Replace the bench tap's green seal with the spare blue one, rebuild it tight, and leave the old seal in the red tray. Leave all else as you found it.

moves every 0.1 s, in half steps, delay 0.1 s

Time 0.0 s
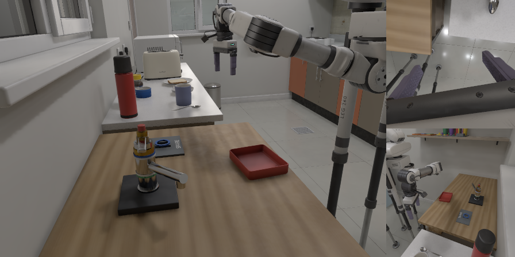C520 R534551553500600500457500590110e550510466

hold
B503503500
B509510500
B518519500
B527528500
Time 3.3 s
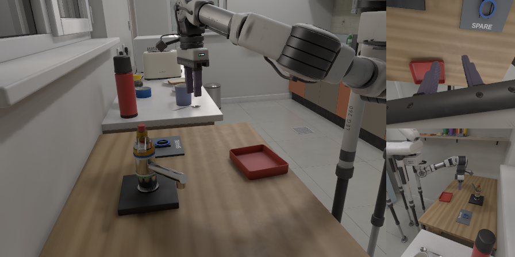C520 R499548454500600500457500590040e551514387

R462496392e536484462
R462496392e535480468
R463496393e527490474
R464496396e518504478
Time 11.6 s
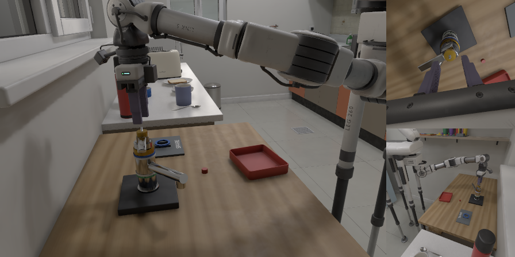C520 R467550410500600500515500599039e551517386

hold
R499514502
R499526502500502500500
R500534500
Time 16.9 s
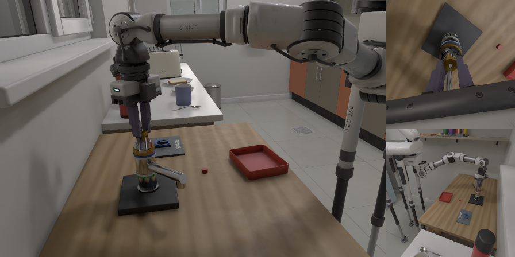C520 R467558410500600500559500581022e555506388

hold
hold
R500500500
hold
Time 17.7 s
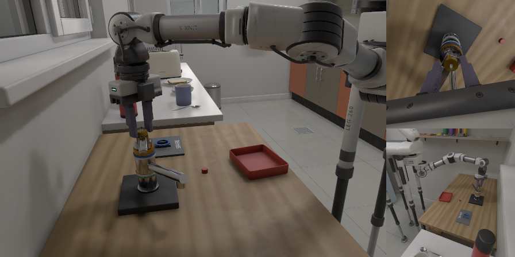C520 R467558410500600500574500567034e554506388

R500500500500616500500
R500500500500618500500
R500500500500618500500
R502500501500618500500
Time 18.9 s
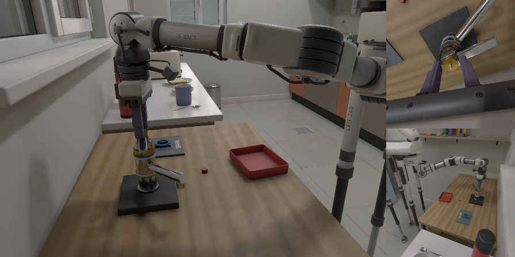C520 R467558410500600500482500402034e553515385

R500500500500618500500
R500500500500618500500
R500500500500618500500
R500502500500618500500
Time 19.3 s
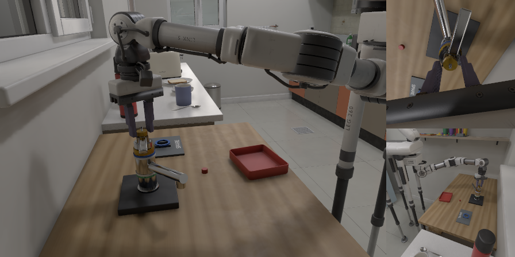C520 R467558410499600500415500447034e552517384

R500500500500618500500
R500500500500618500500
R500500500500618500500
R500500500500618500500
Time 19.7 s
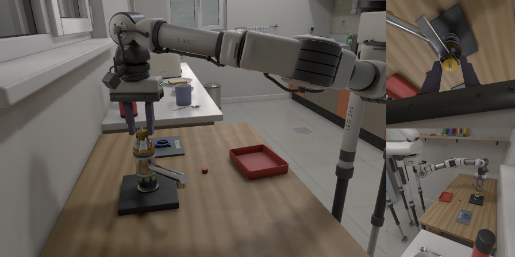C520 R467558410499600500404499527034e552519384

R500500500500618500500
R500500500500616500500
R500500500500616500500
R500500500498618499500
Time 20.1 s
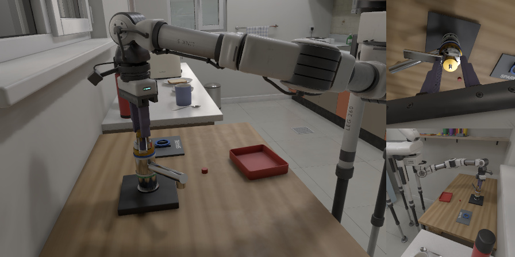C520 R467558410499600500454500589034e552520384

R500500500498612499500
R500500500500572500500
R500500500500528500500
hold
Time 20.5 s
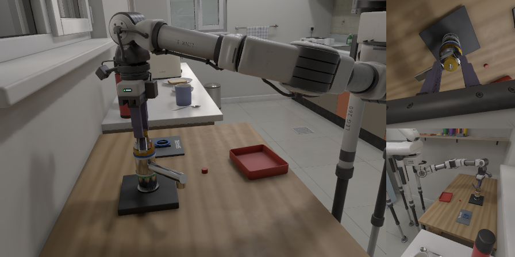C520 R467558410499600500516500599034e551521384

hold
R500500500500500500478
hold
hold
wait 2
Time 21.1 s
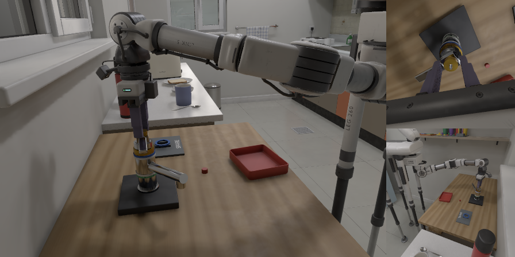C520 R467558410499600499516501599034e551521384

hold
R500500500500492500500
R500500500500454500500
R500500500500412500500
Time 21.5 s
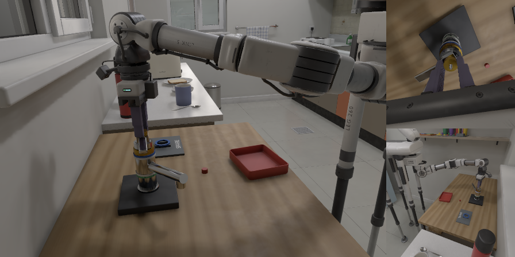C520 R467558410499600499511501599023e551521384

R500500500500388500500
R500500500500382500500
R500500500500382500500
R500500500500382500500
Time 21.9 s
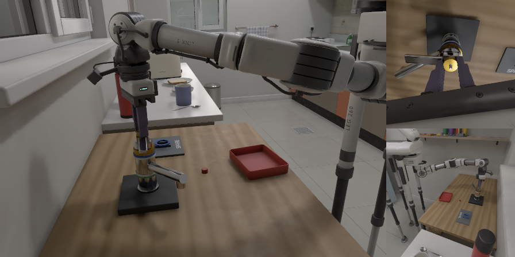C520 R467558410500600500447500585023e551520384

R499500502500382500500
R499500502500382500500
R499500502500382500500
R499500502500382500500
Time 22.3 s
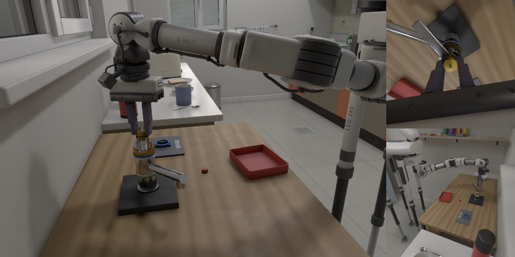C520 R467558410500600500402500518023e552519384

R499500502500382500500
R499500502500382500500
R499500502500382500500
R497500501498384499500
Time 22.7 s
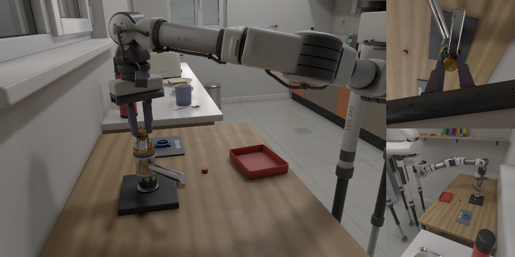C520 R468558410500600500420500439023e552517384

R497500501498384499500
R497500501500382500500
R497500501499382502500
R497500501499382502500
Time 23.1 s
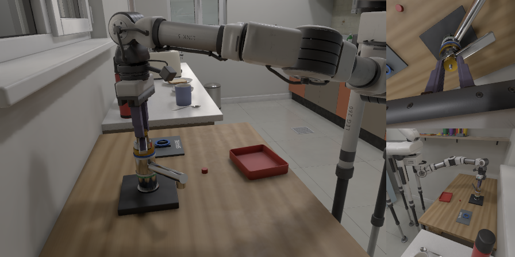C520 R468558410500600500491500400023e553515385

R497500501499382502500
R497500501497382501500
R498500499497382501500
R498500499497382501500
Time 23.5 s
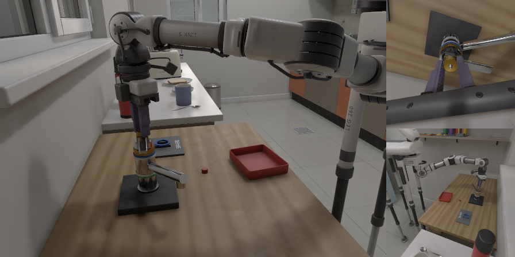C520 R468558410500600500574500433023e554512386

R498500499498382499500
R498500499498382499500
R498500499498382499500
R498500499498382499500
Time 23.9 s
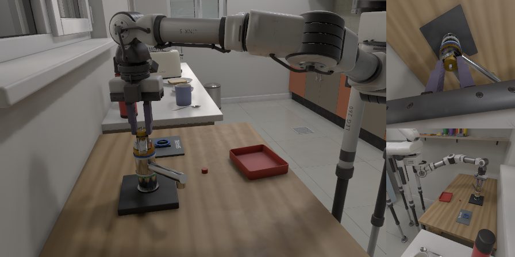C520 R467558410499600500600501500023e554509386

R498500499500382500500
R498500499500390500500
R500500500498428499500
R500500500498470499500
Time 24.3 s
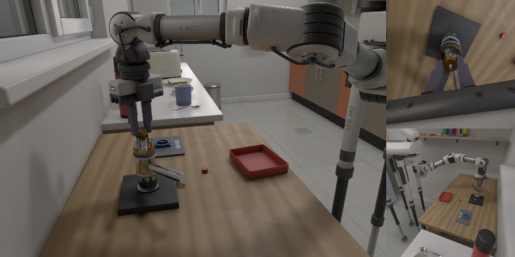C520 R467558410500600500569500572023e555506388

hold
hold
R500500500500500500510
hold
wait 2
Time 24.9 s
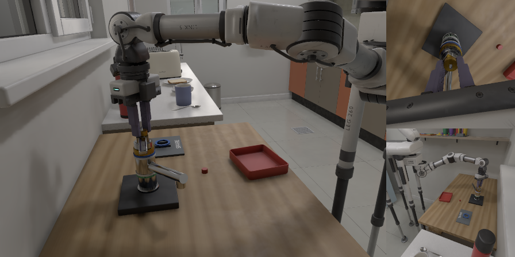C520 R467558410500600500559500581023e554506388

hold
hold
R500500500500508500500
R500500500500546500500
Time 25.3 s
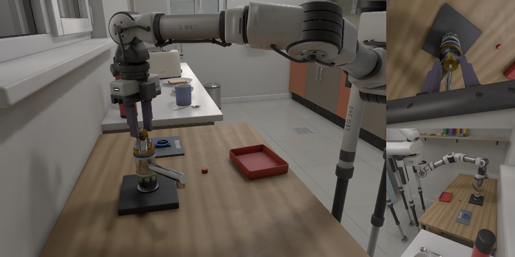C520 R467558410500600500559500581033e554506388

R500500500500588500500
R500500500500612500500
R500500500500618500500
R500500500500618500500
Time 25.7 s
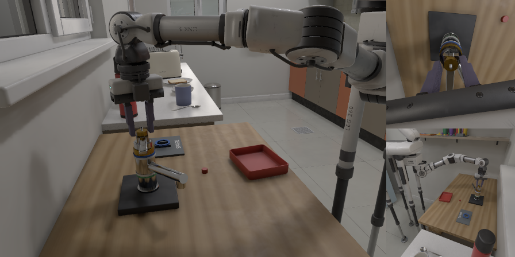C520 R467558410500600499595501532033e554508387

R500500500500618500500
R500500500500618500500
R500500500501618498500
R498500499501618498500
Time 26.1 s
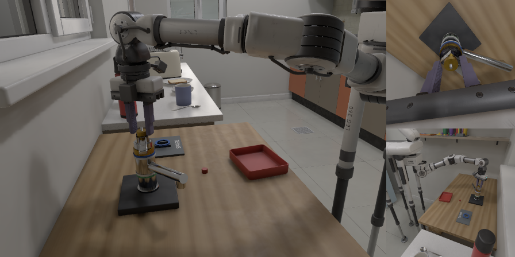C520 R467558410499600500588500452033e554511386

R500500500500618500500
R500500500502618501500
R500502500500618500500
R500500500500618500500
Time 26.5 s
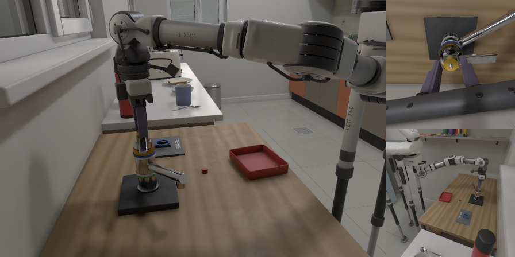C520 R467558410499600500513500401033e553514385

R502500501500618500500
R500500500501616498500
R498502499501616498500
R500500500500618500500
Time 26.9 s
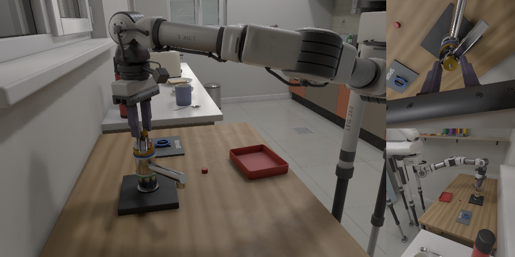C520 R467558410500600500444500417033e552516385

R500500500500618500500
R500500500500618500500
R500500500500618500500
R500500500500618500500
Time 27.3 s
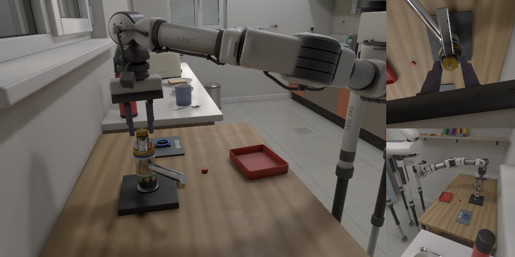C520 R467558410500600500401500485033e552518385

R500500500501618498500
R500500500501618498500
R500500500500618500500
R500500500500618500500
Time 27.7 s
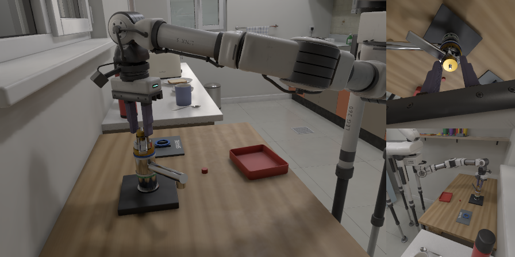C520 R467558410500600500423500563033e551519384

R500500500500618500500
R500500500500618500500
R500500500500610500500
R500500500500572500500
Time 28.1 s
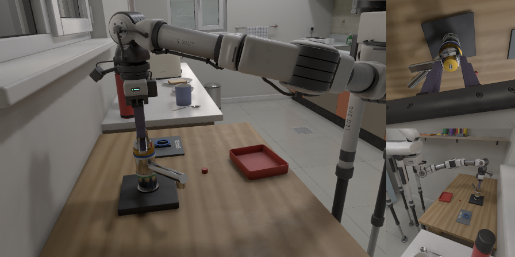C520 R467558410499600500495500600033e551521384

hold
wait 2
R500500500500500500478
hold
hold
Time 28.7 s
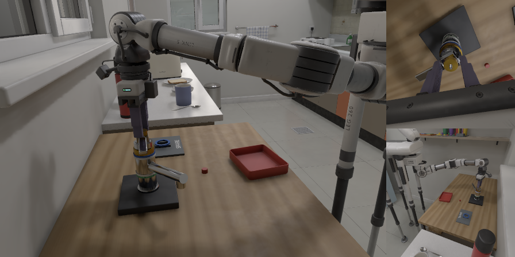C520 R467558410499600500516501599033e551521384

hold
hold
hold
R500500500500474500500
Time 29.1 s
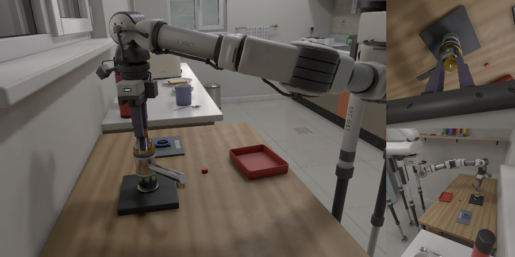C520 R467558410499600500516501599023e551521384

R500500500500430500500
R500500500500396500500
R500500500500384500500
R500500500500384500500
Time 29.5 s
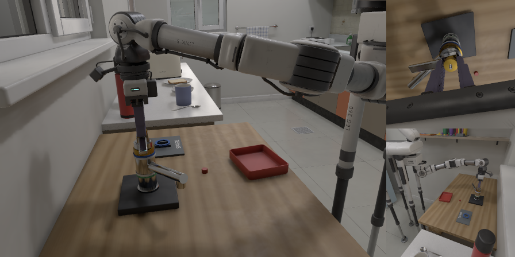C520 R467558410500600500465500594023e551520384

R500500500500384500500
R499500502500382500500
R499500502500382500500
R499500502500382500500
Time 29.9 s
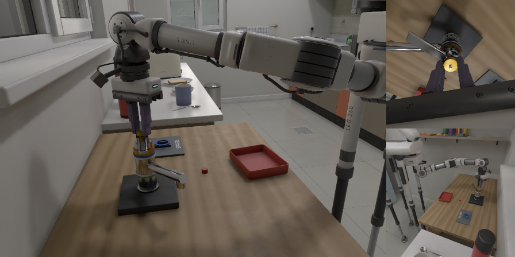C520 R467558410500600500412500548023e552519384

R499500502500382500500
R499500502500382500500
R499500502500382500500
R499500502500382500500
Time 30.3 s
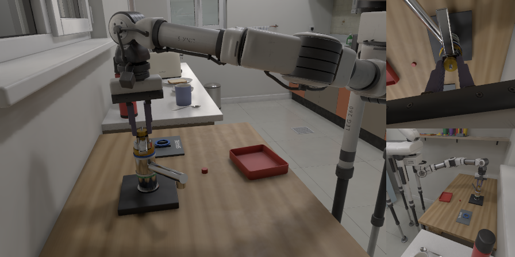C520 R467558410500600500406500467023e552517384

R497500501500382500500
R497500501499382502500
R497500501499382502500
R497500501499382502500
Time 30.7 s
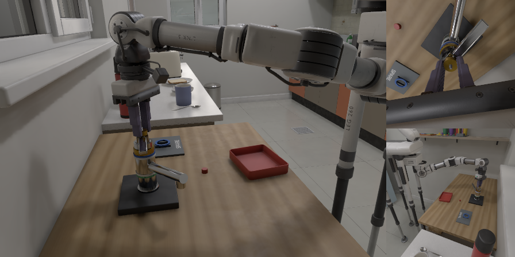C520 R468558410500600500470500404023e553515385

R497500501500382500500
R497500501500382500500
R497500501497382501500
R496500500497382501500
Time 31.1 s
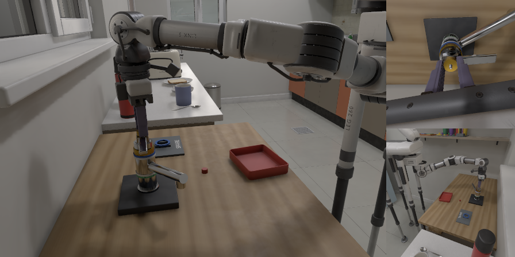C520 R468558410500600501541501409023e553513385

R496500498498382499500
R498500499500382500500
R498500499500382500500
R498500499497382501500
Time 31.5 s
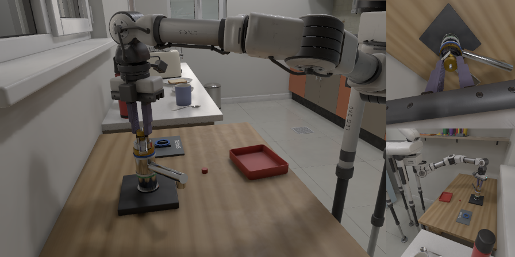C520 R467558410500600500595500469023e554511386

R498500499497382501500
R498500499498382499500e502492505
R498500499500382500500
R498500499500408500500
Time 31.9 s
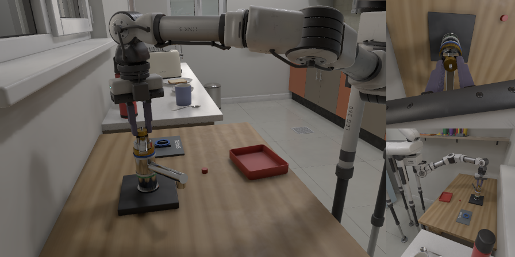C520 R467558410500600500587500550023e554508387

R500500500500452500500
hold
R500500500500498500500
hold
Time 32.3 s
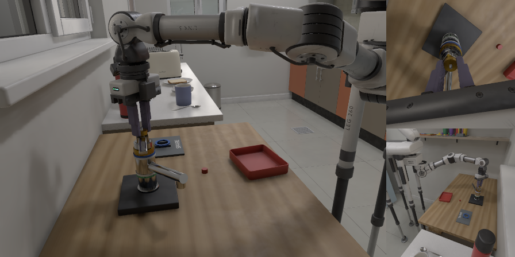C520 R467558410500600500559500581023e554507388

hold
R500500500500500500511
hold
hold
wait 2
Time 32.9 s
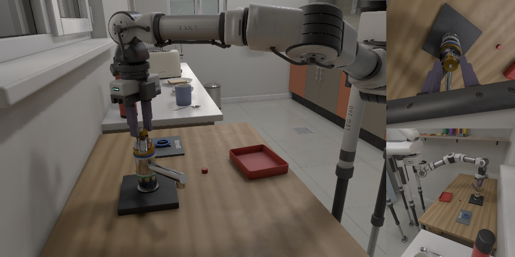C520 R467558410500600500559500581034e554507388

hold
R500500500500526500500
R500500500500570500500
R501500498500604500500
R500500500500616500500
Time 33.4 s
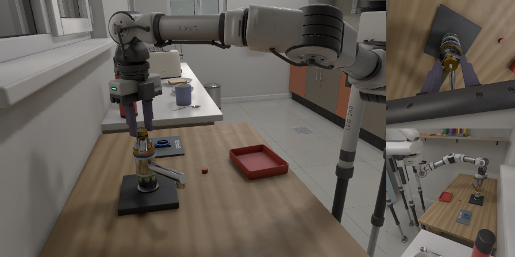C520 R467558410500600500575500567034e554508387

R500500500500616500500
R500500500500616500500
R500502500500618500500
R500502500500618500500
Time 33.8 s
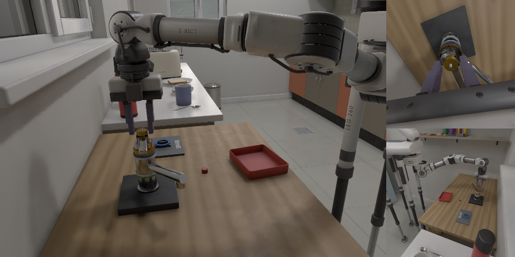C520 R467558410500600499600500492034e554510386

R500500500500618500500
R500498500501618498500
R500500500501618498500
R500500500502618501500
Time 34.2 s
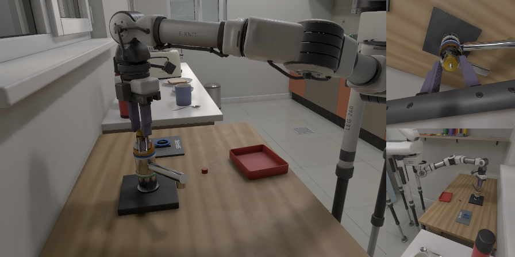C520 R467558410500600500552500415034e553514385

R500500500502618501500
R500500500500618500500
R498502499500618500500
R500500500500618500500
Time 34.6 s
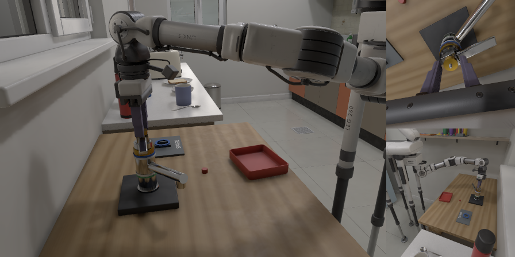C520 R467558410500600500482500402034e553516385

R500500500500616500500
R500500500500616500500
R499500502500618500500
R500500500500618500500
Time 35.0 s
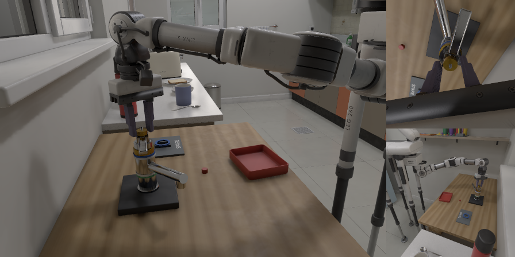C520 R467558410500600500415500447034e552518384

R500500500500618500500
R500500500501618498500
R500500500500618500500
R500502500500618500500
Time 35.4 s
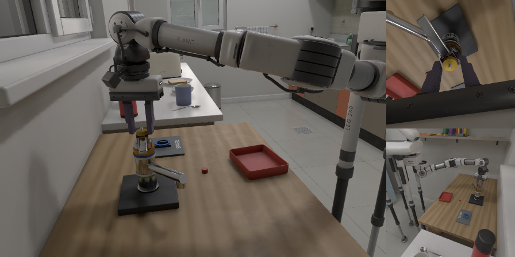C520 R467558410500600500404500527034e552519384

R500500500500618500500
R500500500500618500500
R500500500500618500500
R500500500500618500500
